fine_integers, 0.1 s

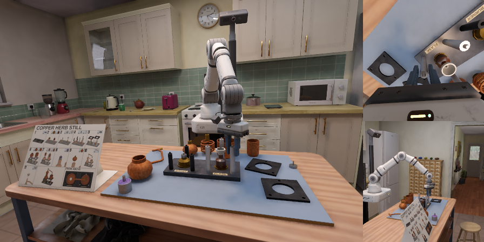R 654 171 125, 0 0 -100, -55 -84 0, 25. Base. Camera 1360 196 402, -93 -30 -20, -29 95 -7
65449,17068,12452,-30103,8965,23,2545,0,0,0

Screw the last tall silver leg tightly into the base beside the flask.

65474,17038,12431,-31405,708,23,2545,-4,0,0
